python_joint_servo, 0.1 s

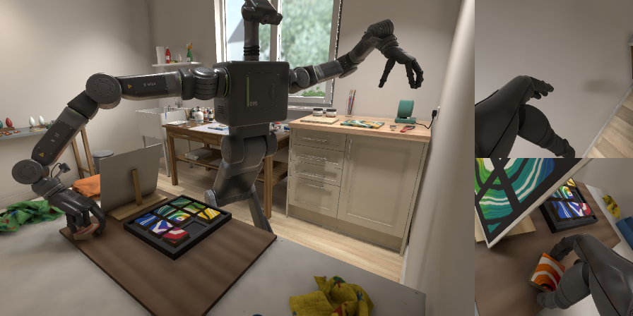R joints 67 92 -140 49 2 74 31, 97 -671 36, 0 0 -100, 48 88 0, 68, tips 15 5 125, 23 88 125, 7 88 125, -10 40 66, -21 39 60. L joints 20 100 9 119 94 -78 31, 361 396 431, 1 0 -100, -100 0 -1, 96, tips 15 12 123, 21 -106 124, 4 -106 125, -13 -107 122, -28 -104 102. Torso joints 368. Base. Camera 898 -575 470, -83 46 -31, 49 87 -2
right.servo_j([1.167, 1.606, -2.442, 0.857, 0.032, 1.292, 0.540])
right.gripper.move(0.068)
right.move_thumb(0.015, 0.005, 0.125)
right.move_index(0.023, 0.088, 0.125)
right.move_middle(0.007, 0.088, 0.125)
right.move_ring(-0.010, 0.040, 0.066)
right.move_little(-0.021, 0.039, 0.060)
left.servo_j([0.358, 1.743, 0.156, 2.072, 1.648, -1.364, 0.533])
left.gripper.move(0.096)
left.move_thumb(0.015, 0.012, 0.123)
left.move_index(0.021, -0.106, 0.124)
left.move_middle(0.004, -0.106, 0.125)
left.move_ring(-0.013, -0.107, 0.122)
left.move_little(-0.028, -0.104, 0.102)
torso.move(0.368)
base.move(0.000, 0.000, 0.000)

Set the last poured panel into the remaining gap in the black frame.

right.gripper.move(0.058)
right.move_thumb(0.015, 0.013, 0.125)
right.move_index(0.023, 0.083, 0.125)
right.move_middle(0.007, 0.083, 0.125)
right.move_little(-0.021, 0.040, 0.059)
